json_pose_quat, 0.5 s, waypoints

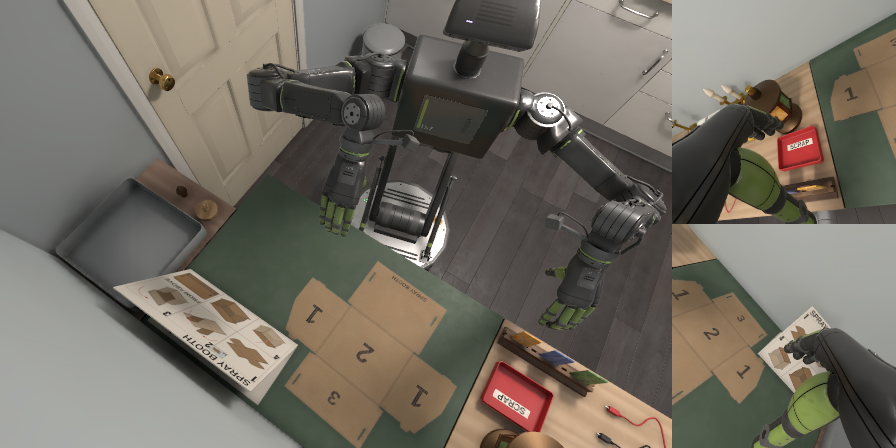R 458 -175 419, 0 0 -100, 100 0 0, 96, tips 15 -12 123, 21 106 124, 4 106 125, -13 107 122, -28 104 102. L 498 304 352, 0 0 -100, -100 0 0, 96, tips 15 12 123, 21 -106 124, 4 -106 125, -13 -107 122, -28 -104 102. Base. Camera 829 -111 1177, -39 -10 -91, -30 95 3
{"right": {"position": [0.458, -0.175, 0.419], "rotation": [0.000, -0.707, -0.707, 0.000], "gripper": 0.096, "thumb": [0.015, -0.012, 0.123], "index": [0.021, 0.106, 0.124], "middle": [0.004, 0.106, 0.125], "ring": [-0.013, 0.107, 0.122], "little": [-0.028, 0.104, 0.102]}, "left": {"position": [0.498, 0.304, 0.352], "rotation": [0.001, 0.708, -0.706, 0.000], "gripper": 0.096, "thumb": [0.015, 0.012, 0.123], "index": [0.021, -0.106, 0.124], "middle": [0.004, -0.106, 0.125], "ring": [-0.013, -0.107, 0.122], "little": [-0.028, -0.104, 0.102]}, "base": [0.000, 0.000, 0.000]}

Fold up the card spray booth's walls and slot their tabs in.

{"right": {"position": [0.459, -0.174, 0.418], "rotation": [0.001, -0.707, -0.707, 0.001]}, "left": {"position": [0.499, 0.305, 0.351], "rotation": [0.001, 0.708, -0.707, -0.001]}, "base": [0.009, 0.126, -0.219]}
